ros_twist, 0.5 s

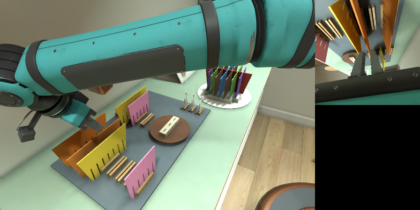R 804 127 139, -12 -49 -86, 97 -24 0, 14. Camera 502 420 462, 31 -76 -57, -94 -34 -5

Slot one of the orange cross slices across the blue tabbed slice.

twist: {linear: {x: 0.002, y: -0.001, z: -0.029}, angular: {x: 0.00, y: 0.00, z: 0.00}}
gripper: {position: 0.014}
